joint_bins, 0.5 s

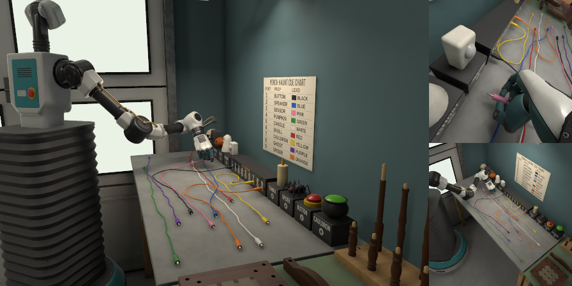R joints 16 40 73 7 -101 133, 371 -624 28, 24 -13 -96, -78 -62 -11, 1, tips 18 35 105, 18 57 107, 7 44 63, -10 42 57, -21 41 51. Torso joints 327. Base. Camera -1052 -1220 419, 91 37 -19, 37 -93 -2

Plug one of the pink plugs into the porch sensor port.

74 174 157 210 173 163 0 128 132 127 129 126 127 128 129 128 128 129 128 128 129 127 128 128 128 128
